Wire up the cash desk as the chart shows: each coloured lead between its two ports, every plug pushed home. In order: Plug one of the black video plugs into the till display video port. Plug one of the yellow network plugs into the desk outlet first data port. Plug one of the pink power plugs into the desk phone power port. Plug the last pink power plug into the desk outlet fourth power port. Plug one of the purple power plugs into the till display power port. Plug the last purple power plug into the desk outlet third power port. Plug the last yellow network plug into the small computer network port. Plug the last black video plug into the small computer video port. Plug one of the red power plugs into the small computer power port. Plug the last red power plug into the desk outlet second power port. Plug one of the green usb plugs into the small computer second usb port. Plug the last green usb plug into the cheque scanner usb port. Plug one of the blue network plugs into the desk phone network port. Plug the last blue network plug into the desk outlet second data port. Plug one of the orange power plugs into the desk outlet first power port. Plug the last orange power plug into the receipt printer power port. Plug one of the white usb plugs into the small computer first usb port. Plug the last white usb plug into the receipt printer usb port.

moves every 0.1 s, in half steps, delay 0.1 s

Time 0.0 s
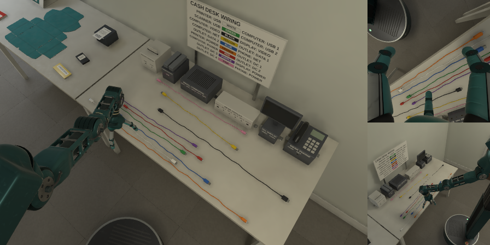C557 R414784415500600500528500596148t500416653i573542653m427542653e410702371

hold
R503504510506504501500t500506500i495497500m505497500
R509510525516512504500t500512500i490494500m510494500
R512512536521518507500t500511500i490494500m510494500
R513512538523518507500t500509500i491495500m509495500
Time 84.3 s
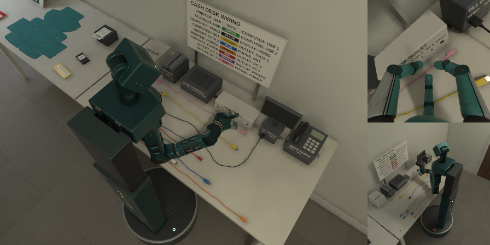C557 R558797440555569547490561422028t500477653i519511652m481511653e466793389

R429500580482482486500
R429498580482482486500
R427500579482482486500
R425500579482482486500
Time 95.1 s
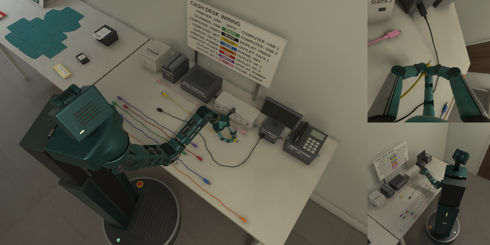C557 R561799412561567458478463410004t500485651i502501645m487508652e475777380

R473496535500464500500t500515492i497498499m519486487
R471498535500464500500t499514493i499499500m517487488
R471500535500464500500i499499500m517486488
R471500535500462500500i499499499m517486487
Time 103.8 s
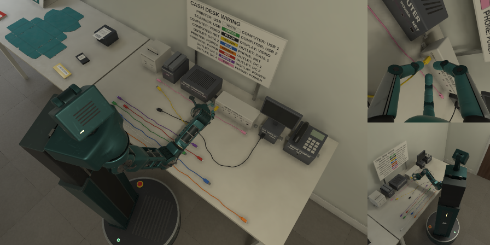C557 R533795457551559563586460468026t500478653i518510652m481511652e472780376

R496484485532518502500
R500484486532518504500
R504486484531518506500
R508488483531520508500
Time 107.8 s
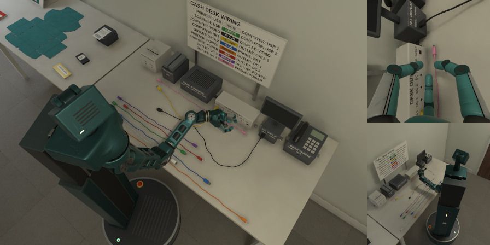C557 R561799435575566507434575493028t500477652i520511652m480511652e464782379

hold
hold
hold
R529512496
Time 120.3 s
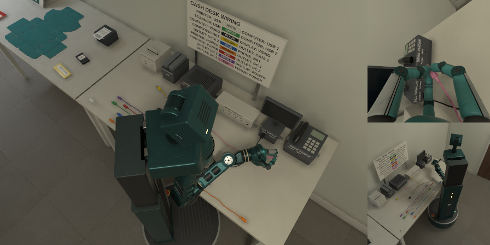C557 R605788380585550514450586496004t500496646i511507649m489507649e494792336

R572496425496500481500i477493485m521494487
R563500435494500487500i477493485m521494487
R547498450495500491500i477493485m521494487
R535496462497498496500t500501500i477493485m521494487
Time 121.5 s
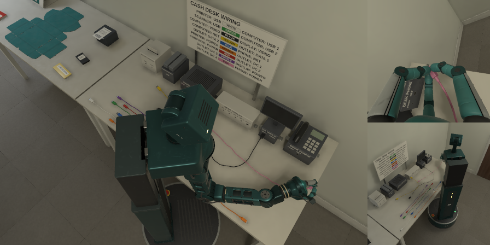C557 R643788341587545521459589479003t500496646i511507649m489507649e521792341

R521552475498482532500i477493485m521494487
R507552491500484530500i477493485m521494487
R502544498501486524500i477493485m521494487
R502530500500490518500i477493485m521494487
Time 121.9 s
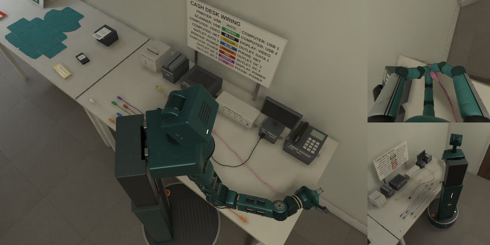C557 R647798336573561530446579473003t500496646i511507649m489507649e534788335

R500516500499494510500i477493485m521494487
R500506500499498504500i477493485m521494487
Rt500501499i477493485m521494487
Ri477493485m521494487
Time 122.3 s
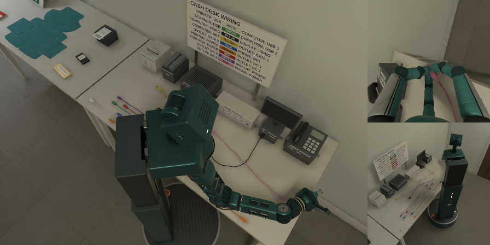C557 R647803336566567534440574470003t500496646i511507649m489507649e537787333

Ri477493485m521494487
Ri477493485m521494488
Ri477493485m521494488
Ri477493485m521494488
Ri477493485m521494488
Ri477493485m521494488
R497494506500498500500i477493485m521494488
R490478517i477493485m521494488
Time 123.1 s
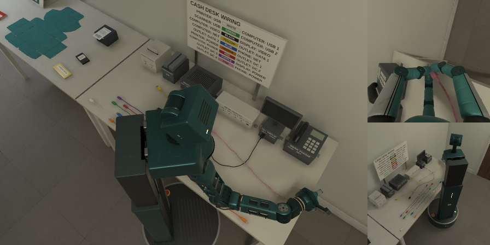C557 R647803336566567533440574470003t500496645i511507649m489507649e537787334

R477468535500492500500i477493485m521494488
R464476560500482500500i477493485m521494488
R454490577500472500500i477493485m521494488
R449498584500468500500i477493485m521494488
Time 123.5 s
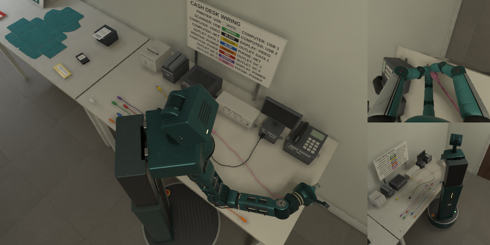C557 R643798344564567538443574466003t500496645i511507649m489507649e534788335

R449498586500466500500i477493485m522494488
R447500584502466502500i477493485m522494488
R449500584502468502500i477493485m522494488
R453504587502468500500i477493485m522494487
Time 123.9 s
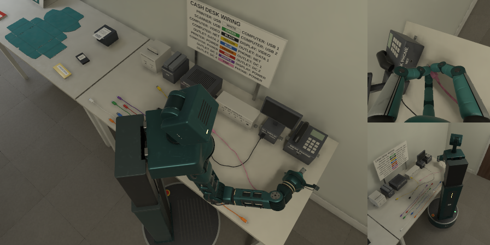C557 R631797362553567551452574453003t500496645i511507649m489507649e530790339

R463510588500466500500i477493485m522494487
R481524586500466500500i477493485m522494487
R502534579500470500500i477493485m522494487
R517536559i477493485m522494487
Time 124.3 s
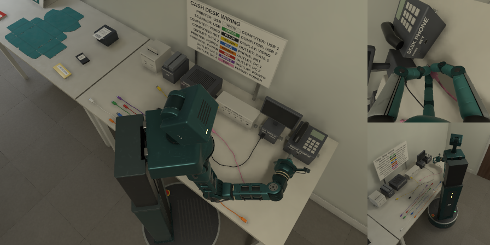C557 R623800380540567562464574443003t500496645i511507649m489507649e530790342

R521530537502494500500i477493485m522494487
R514518518i477493485m522494487
R507506507i477493485m522494487
Ri477493485m522494487
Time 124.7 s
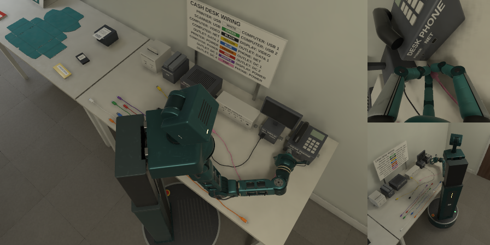C557 R626806390534567566469574441003t500496645i511507649m489507649e535788343

Ri477493485m522494487
Ri477493485m522494487
Ri476493485m522494487
Ri476493485m522494487
Ri476493485m522494487
Rt500500499i476493485m522494487
Ri476493485m522494487
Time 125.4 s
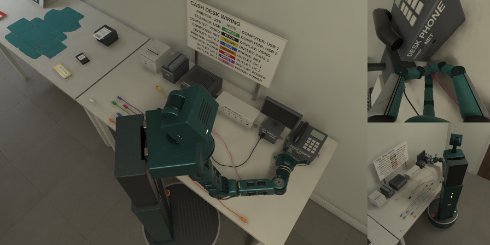C557 R627806390535567566469574441003t500496645i511507649m489507649e535788343

R502502502t500500501i477494485m522494487
R507502509498502504500t500500501i477494485m522494487
R514502518495504505500i477494485m522494487
R517502522493506507500i476494485m522494487
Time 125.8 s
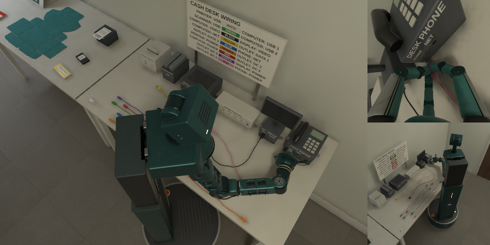C557 R627807391534567565468574441004t500496646i511507649m489507649e536788344

R516504518493506505500i476494485m522494487
R510502513i476494485m522494487
R505500507i477494485m522494487
R503500506i477494485m522494487
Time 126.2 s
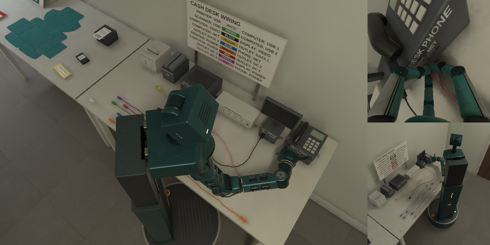C557 R630807395534571561463570439004t500496646i511507649m489507649e539787346

R503500506i476494485m522494487
R505500505t500500499i476494485m522494487
R505500505i476494485m522494487
R505498505i477494485m522494487
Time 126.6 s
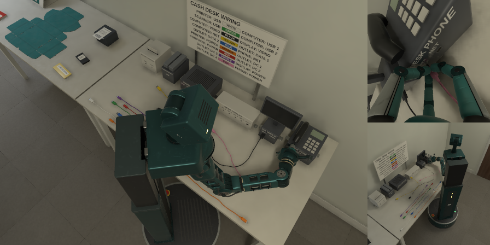C557 R631807396534571561463570439004t500496645i511506649m489507649e539787346

R503500506500500502500i478494486m522494487
Ri476494485m522494487
Ri477494485m522494487
Ri477494485m522494487
R501502504i477494485m522494487
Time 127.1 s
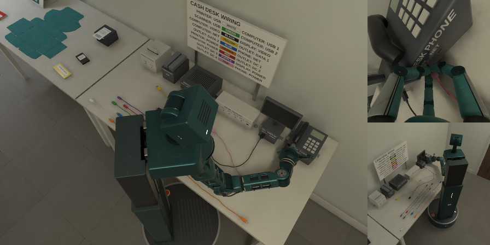C557 R632807396534572561462570439004t500495645i511507649m489507649e540786346

Rt500505498i471490480m527491482
Rt500508496i468488476m530489478
R501502506i468488474m531488477
R503504508t500508495i468488474m530489477
R505506511i468488474m530489477
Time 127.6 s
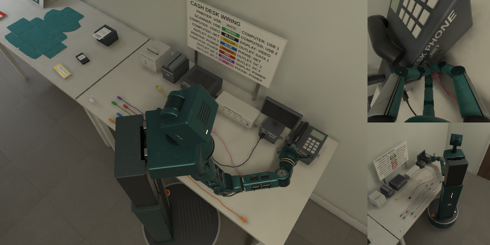C557 R632807396534571561463570439003t500496645i511507649m489506649e540786346

R508506515i468488474m530489478
R508508517i468488474m530489478
R510508517i468488475m530489478
R510508517t500506496i468488475m530489478
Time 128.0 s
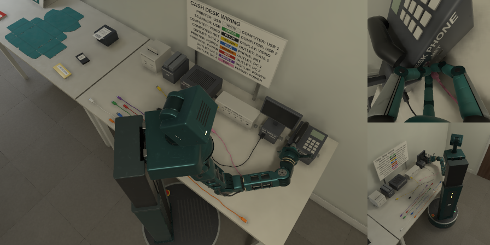C557 R632807396534571561462570439002t500497644i511507649m489506649e541786347

R510508519t500506497i468488475m530489478
R510508519t500509494i473484478m526485479
hold
Ri473484479
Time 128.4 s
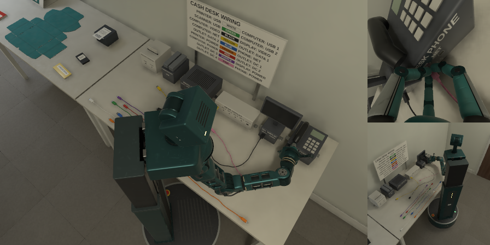C557 R633807397534572561462570439001t500498643i511507649m489506649e542786347

hold
Rt500507496
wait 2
R505508511t500505497i474485480m525486481
R499508506t500504498i476486482m523487483
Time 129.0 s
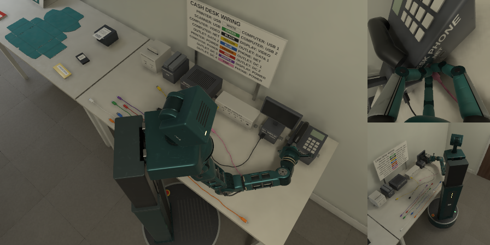C557 R633806397534571561462570439001t500500643i512507649m489506648e542786347

R496506501t500502499i478487484m521488485
R492506499i479488485m520488486
R489506495t500502499i480488486m519489487
R483504488t500502499i481489487
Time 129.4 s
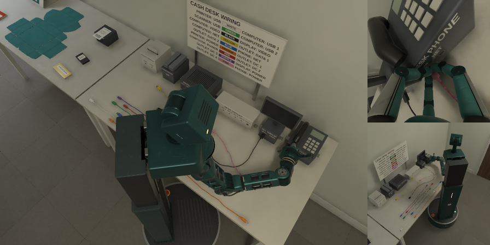C557 R633807397534571561463570439001t500499643i512507649m489506649e541786347

R477504477m518489487
R476502471t500501500i481489488m518489488
R483502478i482489488
R493500491
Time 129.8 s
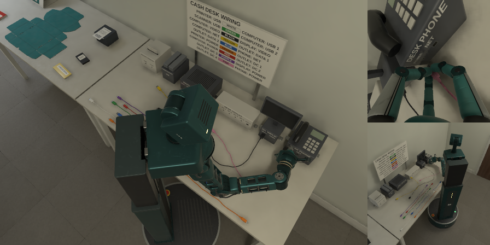C557 R628807392534571561463570439001t500499644i512507649m489506649e537788345

Rt500501499m517490488
R500500502
R496500501
R476508501502500496500i482489488
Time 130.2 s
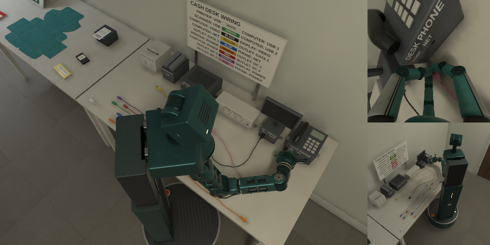C557 R628807391534571561463570439001t500499644i512507649m489506649e536788345

R452516500505500495500
R440520498505500493500i482489488
R443520501505500493500i482489488
R464522501i482489488
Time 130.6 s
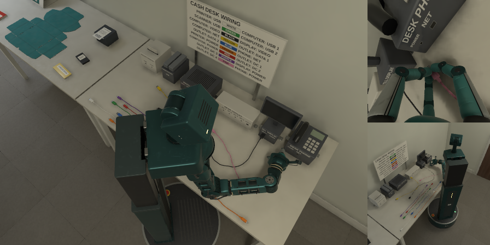C557 R619810391536569563465573441001t500499643i512507649m489506649e527791344

R488522500i482489488
R500520500i482489488
R502514500i486492492m513492492
R500506500t500501500i495497498m505497498
